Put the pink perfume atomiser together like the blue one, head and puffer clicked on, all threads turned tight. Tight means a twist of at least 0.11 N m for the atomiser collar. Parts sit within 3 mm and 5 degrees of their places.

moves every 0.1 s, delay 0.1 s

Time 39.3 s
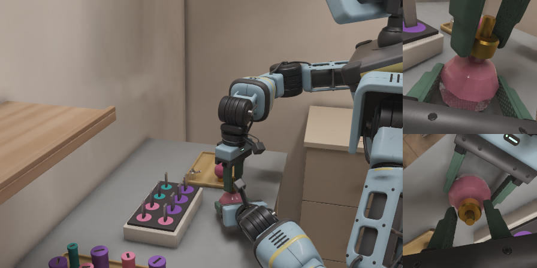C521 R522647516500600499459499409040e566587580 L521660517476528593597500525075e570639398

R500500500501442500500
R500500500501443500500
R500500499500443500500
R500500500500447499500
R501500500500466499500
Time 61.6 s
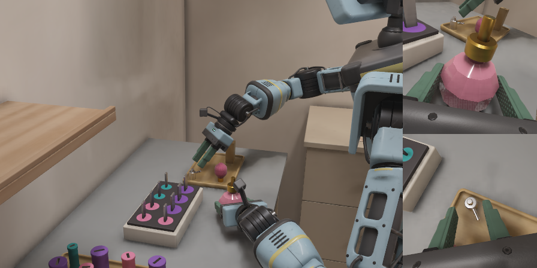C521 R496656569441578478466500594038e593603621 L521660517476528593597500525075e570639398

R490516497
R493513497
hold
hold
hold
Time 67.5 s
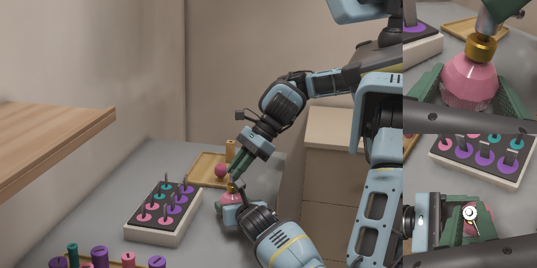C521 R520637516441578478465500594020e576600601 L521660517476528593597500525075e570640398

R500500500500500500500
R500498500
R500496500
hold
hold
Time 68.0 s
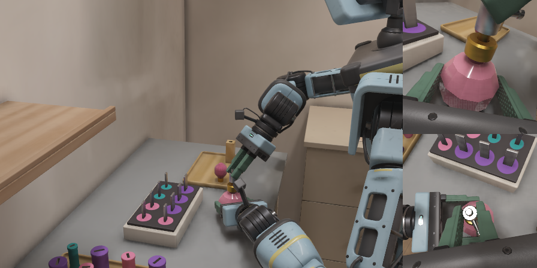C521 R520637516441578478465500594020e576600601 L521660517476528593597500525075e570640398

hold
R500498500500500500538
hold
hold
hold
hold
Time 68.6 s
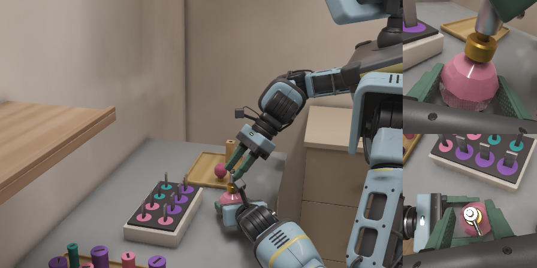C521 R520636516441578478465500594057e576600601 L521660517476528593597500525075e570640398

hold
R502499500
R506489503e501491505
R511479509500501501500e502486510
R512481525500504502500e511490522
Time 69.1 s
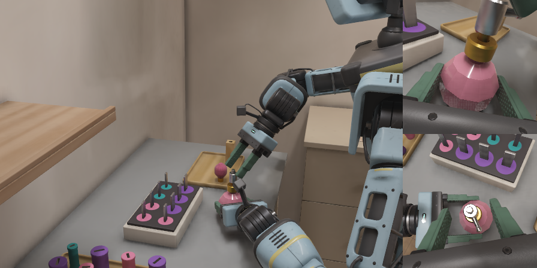C521 R523631518441578479466500594058e576596603 L521660517476528593597500525075e570639398

R511493541499507502500e521499532
R505506549499509503500e528505535
R500519550499510504500e531512532
R497525550499510504500
R496526549499509503500
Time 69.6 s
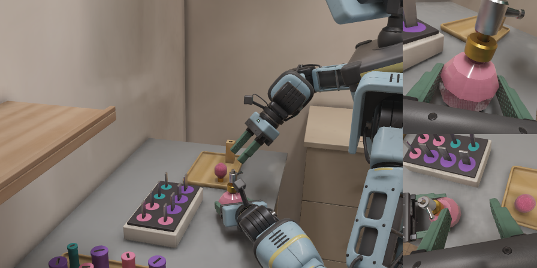C521 R525636542433573488482500598058e591600620 L521660517476528593597500525075e570639398

R496526548500509503500
R497525546500509504500e531510519
R498520537500507503500
R498513525500505502500
R499506512500503501500
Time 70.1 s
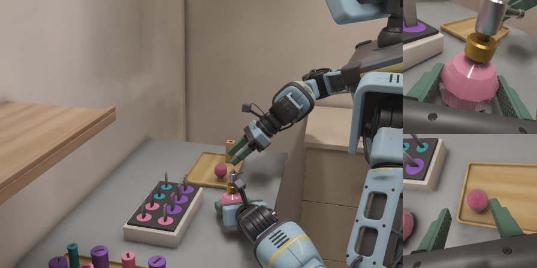C521 R523647564428570497495499600058e605605629 L521660517476528593597500525075e570640398

R500502504
hold
hold
R493509499
R486517498
R483519498
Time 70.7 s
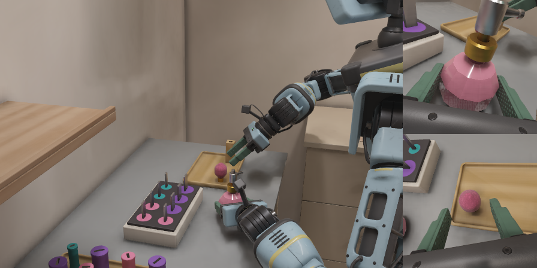C521 R521650565428570498496499600058e604607628 L521660517476528593597500525075e570640398

R485517499
R487517499e494505493
R489515500
R492508500
hold
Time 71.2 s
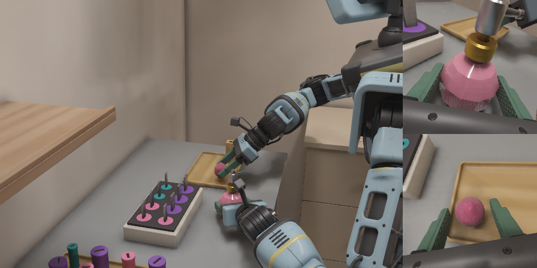C521 R514659564428570498496499600058e601610624 L521660517476528593597500525075e570639398

R500500500
hold
R500500500500500500495
R500500500
R500500500500500500495
hold
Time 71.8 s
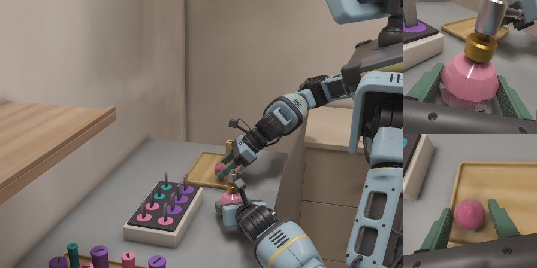C521 R514659564428570498496499600048e601610624 L521660517476528593597500525075e570639398

R500500500500500500495
hold
R500500500500500500495
hold
R500500500500500500495
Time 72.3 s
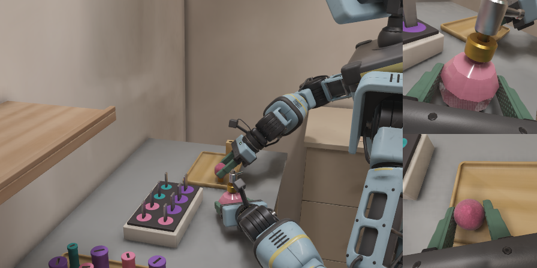C521 R514659564428570498496499600038e601610624 L521660517476528593597500525075e570639398

hold
R500498500500500500495
R501489500
R502478497
R506471485500497500500
R512470473500494500500e490487499
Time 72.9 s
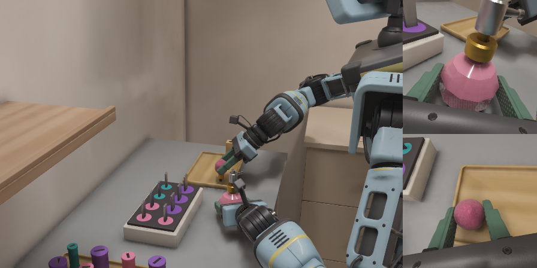C521 R514653563428570498496499600038e600607625 L521660517476528593597500525075e570639398

R517472465500492500500e487488496
R518474462500492500500e485490493
R518475461500492500500
R518474461500492500500
R519474461500492499500
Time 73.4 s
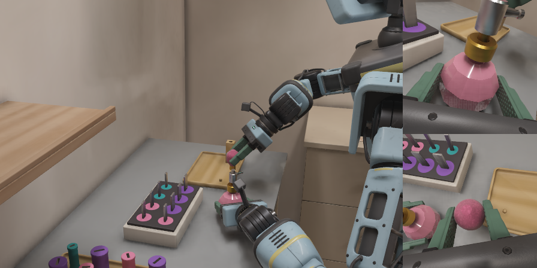C521 R523638544429569487482499598038e592602620 L521660517476528593597500525075e570639398

R518475462500492499500e479489484
R517476463500492500500e479487483
R516477466500493500500
R513483474500495500500
R508489484500496500500
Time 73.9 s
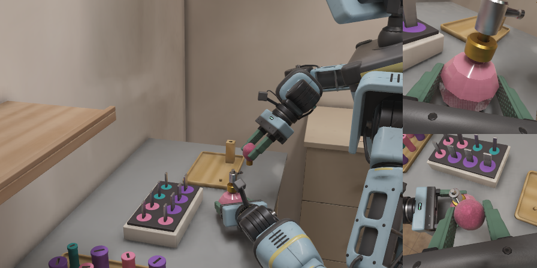C521 R533625524432570477468500595038e582597611 L521660517476528593597500525075e570639398

R503495493
R501498498
hold
hold
R491501497
R481501493499500500500
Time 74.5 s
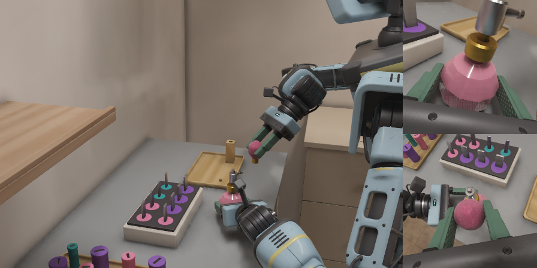C521 R534623521432570476466500594038e580596609 L521660517476528593597500525075e570639398

R474501490
R472501490
R475500491
R480500493
R489502496e496497495
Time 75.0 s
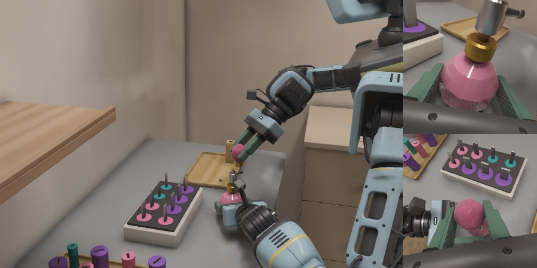C521 R521623516433570475466501594038e576596603 L521660517476528593597500525075e570639398

R496504499
R500505500
R501506501
R501506500
R500505500
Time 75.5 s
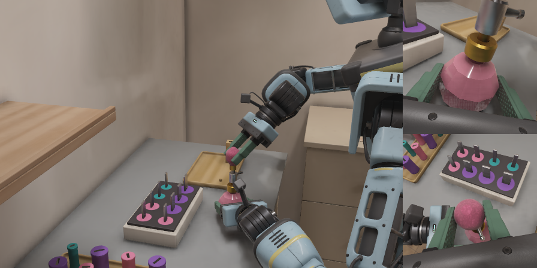C521 R519626516432569475466501594038e576597603 L521660517476528593597500525075e570639398

R500505500
hold
hold
hold
R500503500500500499500
R499507500
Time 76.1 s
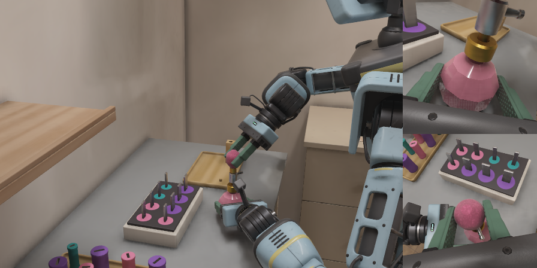C521 R519627516433570475466501594038e577598603 L521660517476528593597500525075e570639398

R499510499500500499500
R500512500500500498500
R500513500
hold
hold
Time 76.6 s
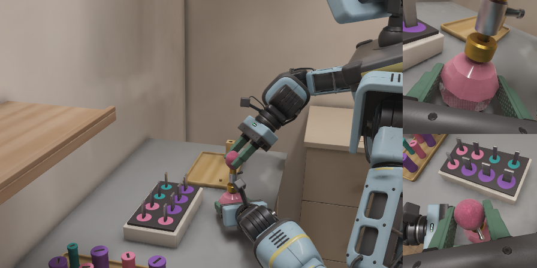C521 R519628516432569475466501594038e577599603 L521660517476529593597500525075e570639398

R500509500
R500506500501500498500
R500503500500500499500
R501500500
R501498500500500500500
R501497500
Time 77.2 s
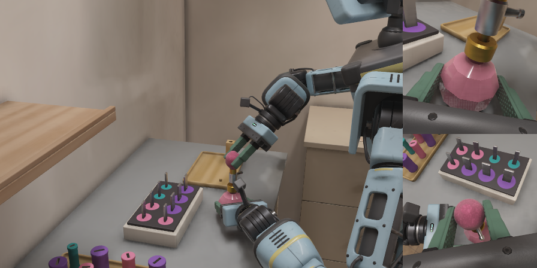C521 R519628516433570475466501594038e577599603 L521660517476528593597500525075e570640398

R500496500
hold
hold
hold
R500498500500500500527 L500502499500500500535
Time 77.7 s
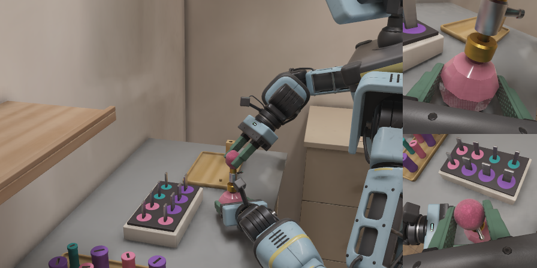C521 R519628515433570475466501594038e577598603 L521660517476528593597500525075e570639398

hold
R501500500
hold
hold
hold
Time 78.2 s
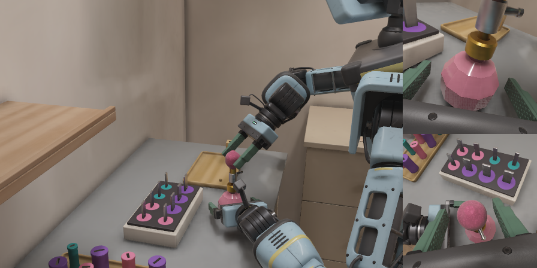C521 R519627515433570475466501594065e577598603 L521660517476528593597500525110e570639398

R501500501 L500499499
R505494502 L502495492
R511488504 L504490484
R516481505 L506486476
R519477506e502485509 L507483470
R520476507e502483509 L508482468
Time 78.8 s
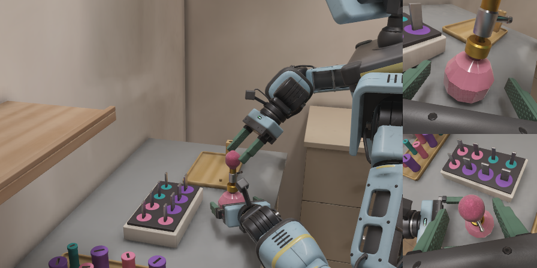C521 R524621517433570474465501594065e577594606 L523656509476528593597500525110e570630387

R519477508 L508482471
R516481506 L506486477
R511487504 L503490483
R505494502 L501495491
L500498498500500500500e501497498
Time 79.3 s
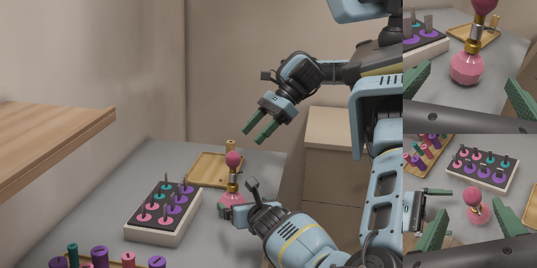C521 R533611520433570474466501594065e578589609 L526648496476528593597501525110e565609376

Le505506500
hold
hold
L500500500
R500500500
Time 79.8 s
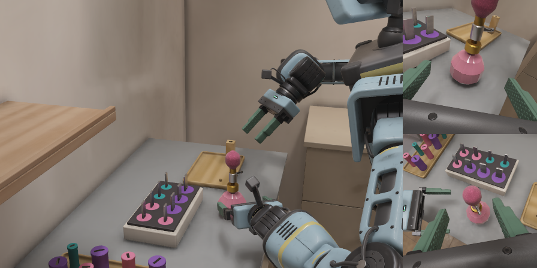C521 R533610520433570474466501594065e578589609 L526648496476528593597501525110e567611376

hold
hold
hold
hold
hold
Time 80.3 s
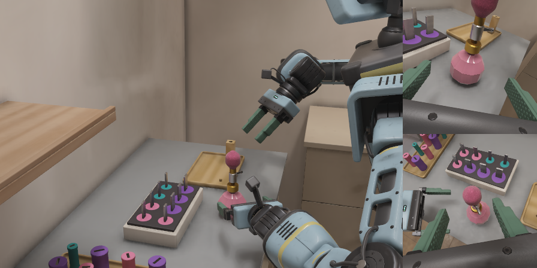C521 R533610520433570474465501594065e578589609 L526648496476528593597501525110e567611376

hold
hold
hold
hold
hold
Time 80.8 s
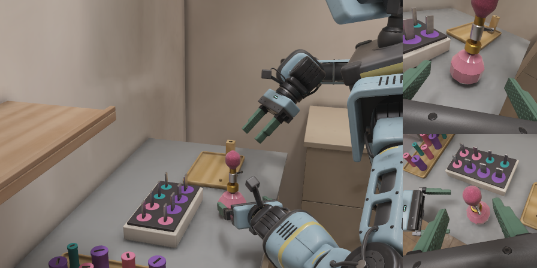C521 R533610520433570474465501594065e578589609 L526648496476528593597501525110e567611376

done
